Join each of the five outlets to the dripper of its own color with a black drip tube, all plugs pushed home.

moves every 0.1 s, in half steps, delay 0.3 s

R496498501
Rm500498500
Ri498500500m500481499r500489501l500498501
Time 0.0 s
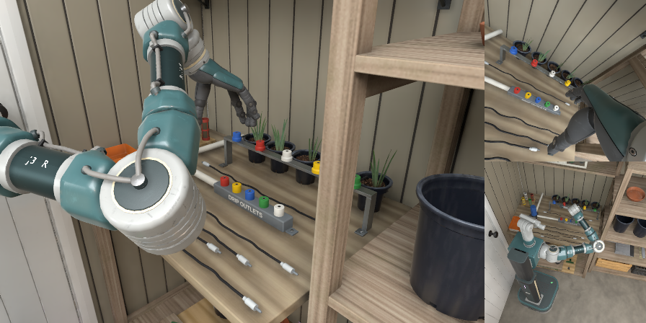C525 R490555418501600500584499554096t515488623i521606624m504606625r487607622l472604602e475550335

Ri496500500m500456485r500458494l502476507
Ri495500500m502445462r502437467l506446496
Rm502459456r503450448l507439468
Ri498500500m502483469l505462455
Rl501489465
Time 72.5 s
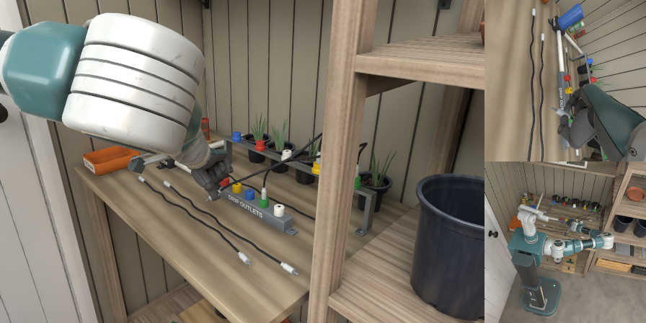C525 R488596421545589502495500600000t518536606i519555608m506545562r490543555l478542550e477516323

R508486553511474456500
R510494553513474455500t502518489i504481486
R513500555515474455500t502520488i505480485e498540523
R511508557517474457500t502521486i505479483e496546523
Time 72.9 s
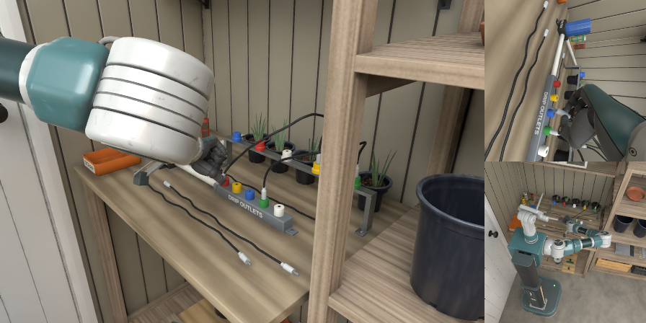C525 R491592432569570517477500597000t518536606i519555608m506545562r490543555l478542550e479520328

R516512560521474456500t503522485i505478482e490560524
R516520550519478465500t503525482i506475479
R518524536510486476500t504527480i507473476
R514518522506492489500t504529478i507473474
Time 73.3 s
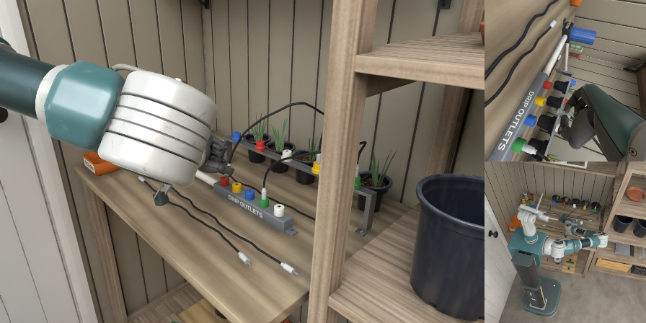C525 R495592444582543537459500591000t517536606i519555608m506545562r490543555l478542550e479529334

R508508511503496495500t505529477i508471473
hold
R498498500i508471472
hold
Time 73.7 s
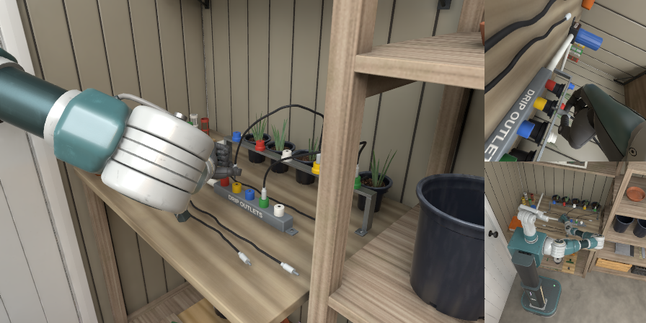C525 R498595452583528547451500587000t517537606i519556608m506545562r490543555l478542550e476538338

hold
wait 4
R500508500
R502518498
R502520498
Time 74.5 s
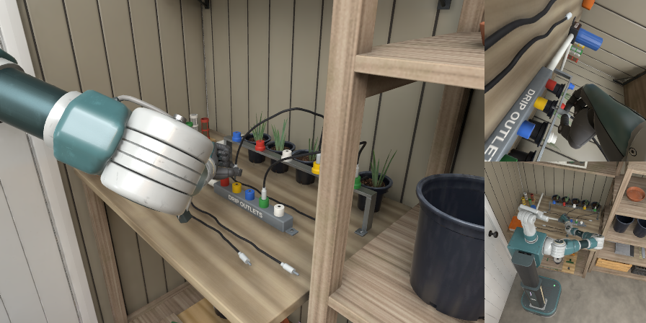C525 R499595452583528548450500587000t518537606i518556608m506545562r490543555l478542550e476539338

R498514500
R499506504
R501502506
R501502506
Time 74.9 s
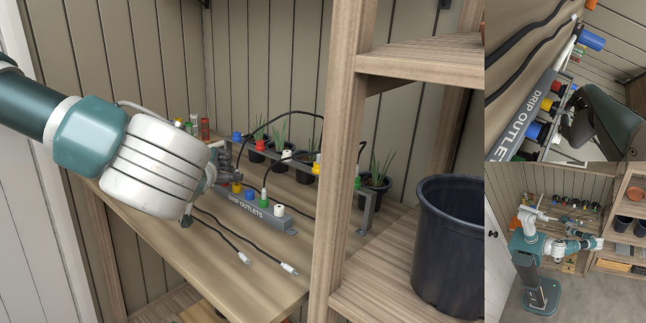C525 R499599451583528548450500587000t518537606i518556608m506545562r490543555l478542550e475541338

R499502504
R496504501
R494506499
R493506497
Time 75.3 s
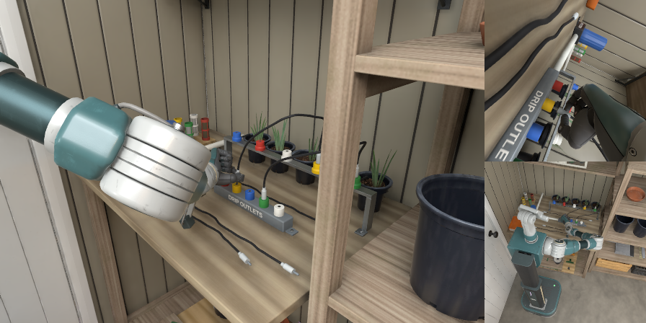C525 R500600452583528548450500587000t518537606i518556608m506545562r490543555l478542550e475542339

hold
hold
Rt504528478
hold
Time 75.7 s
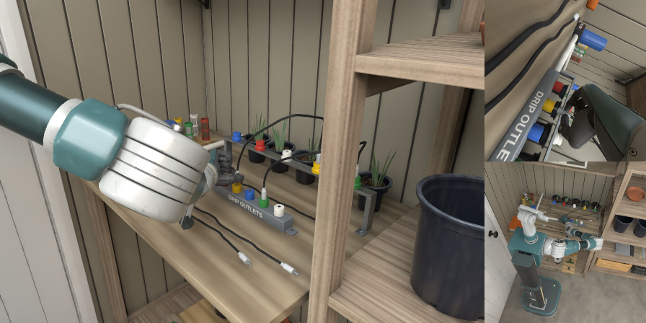C525 R500600452583528548450500587000t518537606i518557608m506545562r490543555l478542550e475542339

hold
hold
hold
hold
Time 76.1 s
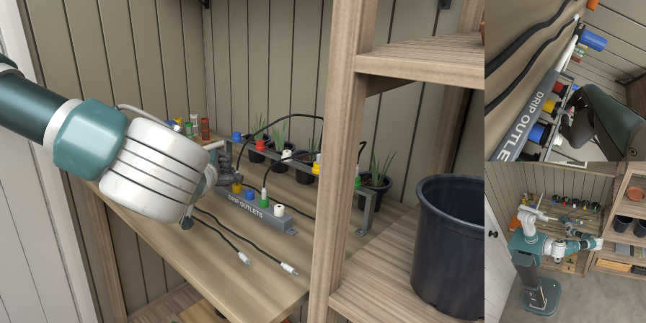C525 R499600452583528548450500587000t517537606i518557608m506545562r490543555l478542550e475542339

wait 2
R497510496i508470471
R497518492
R498524490
R498528490
R498530488e496506501
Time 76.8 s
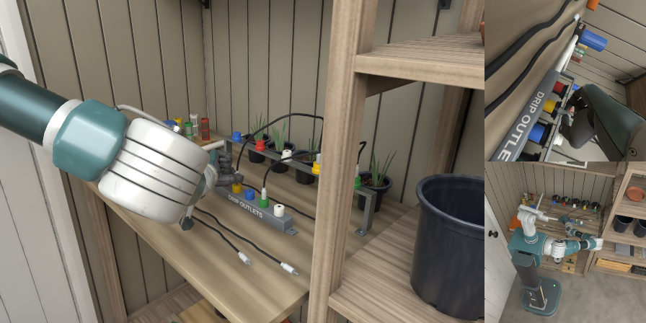C525 R500600452584527548450500587000t517538606i518557608m506545562r490543555l478542550e475542339

R498534488t506525480i509468470
R500538486t507526477i508468473
R500540486
R500536486
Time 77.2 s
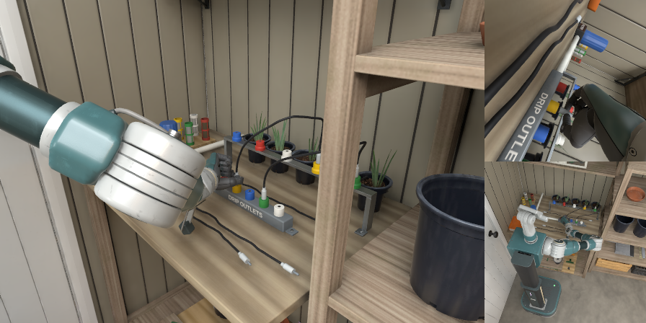C525 R500602451584527548450499587000t514540605i518560608m506545562r490543555l478542550e474544339

Rt510524480
hold
hold
hold
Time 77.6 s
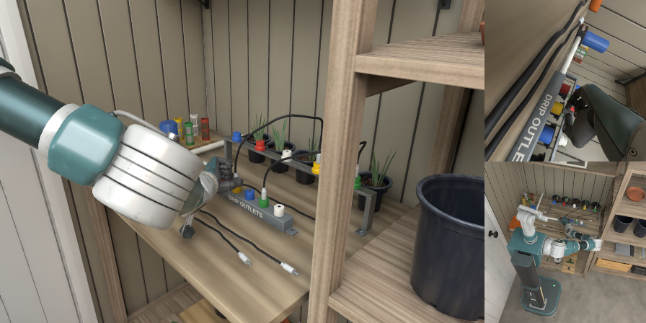C525 R500604451583527548450498587000t512542603i518561608m506545562r490543555l478542550e474545339

R497512496t506513491i504480489
R495498505t500499500i500499500
R495494507496500499500i500501500
R497490505t500499499i500502500
R494480503499500496500t500499500i500502500
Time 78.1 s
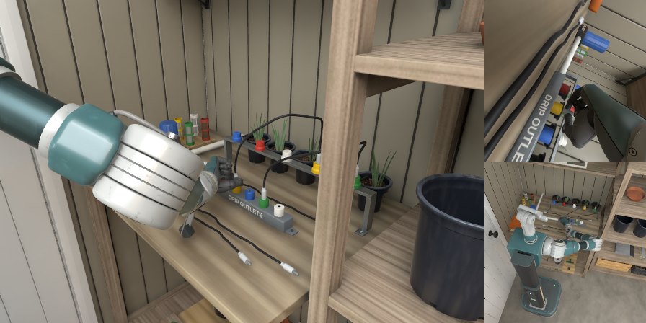C525 R499604451583528548451499587000t512541604i518561608m506545562r490543555l478542550e474544339

R494470503501500496500t500498500i500502500
R494472503501500496500t500497500i500503500
R496482501t500497500i500501500m500500501
Rt502495501i500498500m500499504r500499502l501498502
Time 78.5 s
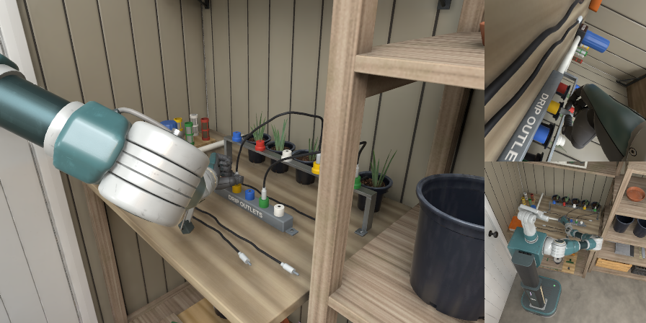C525 R499602451584527547451500587000t512539604i518564608m506545562r490543555l478542550e474543339

R498498500t504495502m500499506r500498506l500499502
Rt504496502m500500506r500498504l500499504
Rt503498502m500500506r500498506l500499503
R496498501t502499501m500500505r500500504l501498506
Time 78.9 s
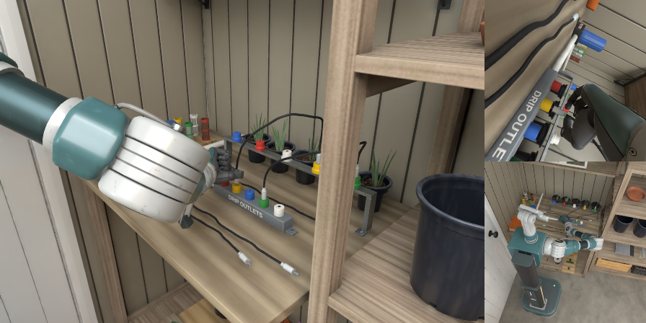C525 R499598452584526548451501587005t513535604i518564608m506544565r490543556l478541551e475542338

Rm500500502
Rm500500502r500500502l501499504
Rt500503500i500497499m500500502r500499503
Rt500505500i500494500
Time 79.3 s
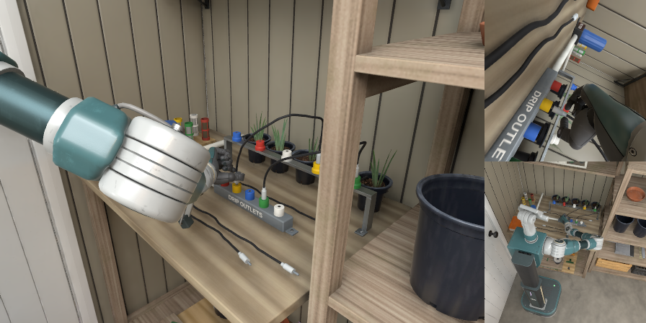C525 R499598452584526548451501587007t517532606i518563608m506544572r490541563l478539557e475542339

Ri501495500
Ri501495500
Rt501496500i501495500
Ri500495500
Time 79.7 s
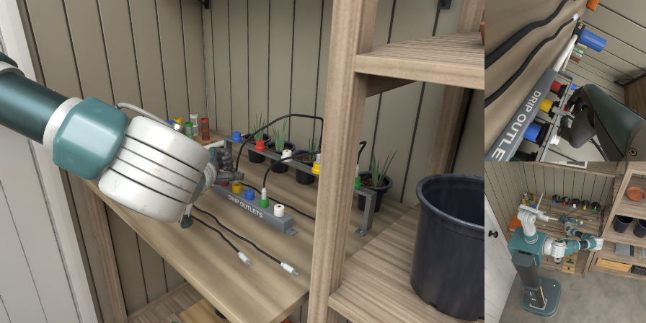C525 R499598452584526548451501587002t517535606i518559608m506544574r490540566l479539560e475542339

Rt501503498i501496498r500500499
Rt501515492i502488491m500500498r500500497l500501498
Rt503524486i505482484m500500497l501500497
R498500500t503524484i504479482m500500497r500500497l501500497
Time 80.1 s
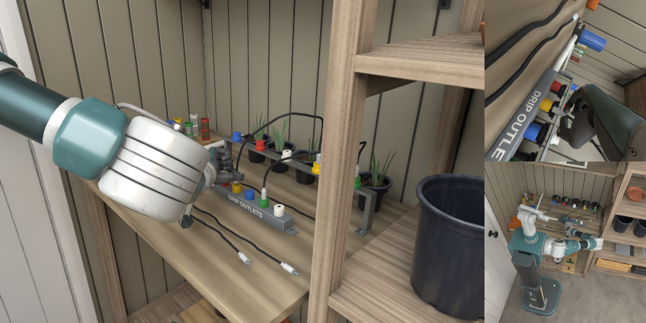C525 R499598452584526548451501587001t518533606i519554608m506544574r490540566l479539560e475542338

Rt503523485i504478483m500500497r500500497l501501497
Rt504523484i505478482m500500497r500500497l501501497
Rt504523484i505477482m500500497r500500497
Rt504524483m500500497r500501497l500500498
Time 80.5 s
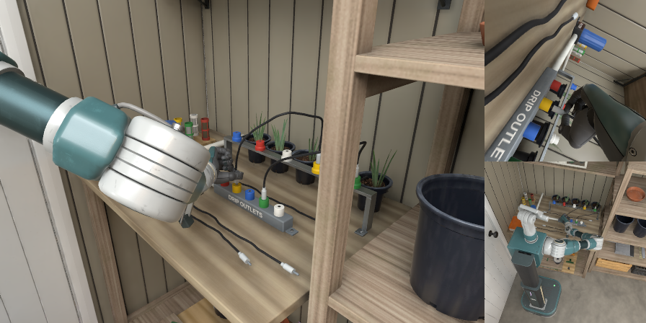C525 R499598452584526548451500587000t517538605i519554607m506544571r490540563l479539557e475542339

hold
Ri506476480m500500497r500501497l500500498
Rt505527479i506474477m500500497l500501498
R498504500t506529476i507472474m500500497r500501498
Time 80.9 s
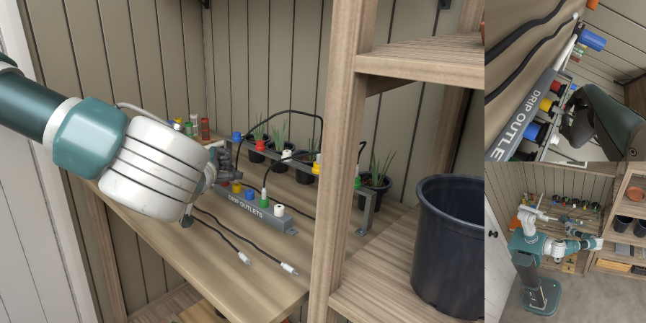C525 R499598452584526548451500587000t517538605i519554608m506544567r490541559l479540553e475542339

R498508500m500501498
R497514496t506529475i508471473r500501499l500501499
R497522492r499501499
R498528490
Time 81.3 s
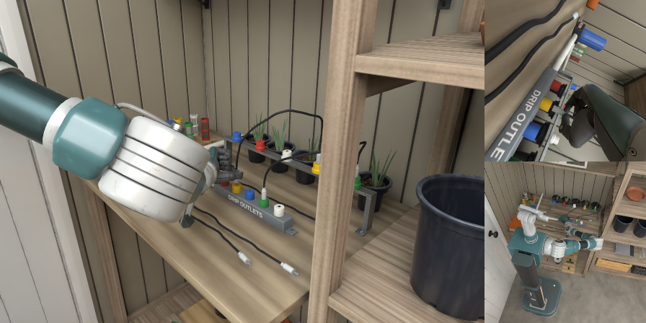C525 R499598452584525548451500587000t517539605i519554608m507544564r490541557l478541551e475542339

R496534490
R496538488e496510501
R494540487
hold
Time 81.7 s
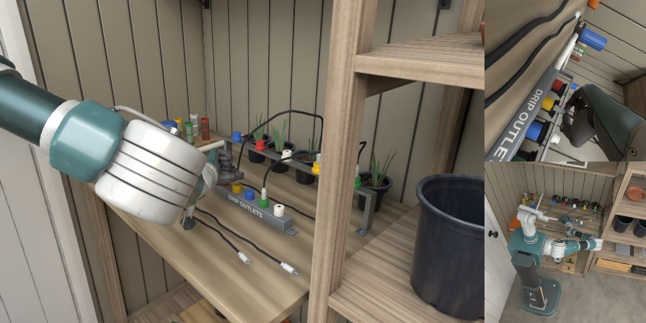C525 R500599452584524548451500587000t516541605i518556608m506545563r490542556l478542551e475543339

R496536488t509526477i509467471r500501500
hold
hold
R494512499t509524479i508468474
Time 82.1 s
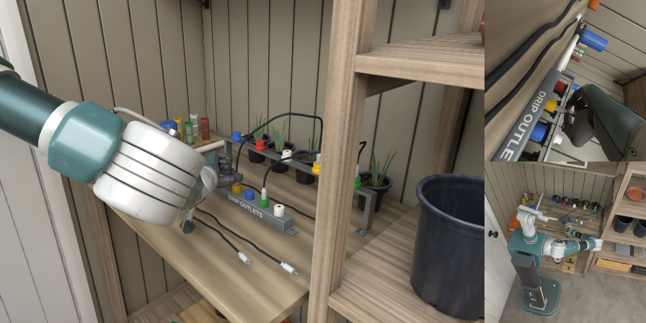C525 R500601451584524548451499587000t514543604i518558608m506545563r489543556l478542551e474543339

R488498504t507517487i506474481m500499502r500499502l500499501
R488494504t504499498i502492494m500499506r500499504l501499503
R486494502t502485502i499508499m500499510r501497507l501498507
R479492493t502484503i498511500m500500509r500498508l501499505
R471488484500500500500t501485503i498512501m500499504r500499505
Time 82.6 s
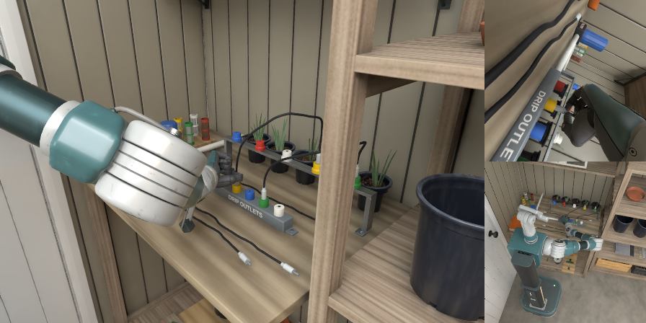C525 R500600451584526548451500587000t515543604i518558608m506545563r490543556l478542551e475543339

R458474476495502509500t500494501i499505501m500500502r500500502l500500502
R444462477491504520500t500500499i500501500r500500501e513458482
R434462492486514528500t500502499i500499500r500500501l500500502
R433472509483524533500
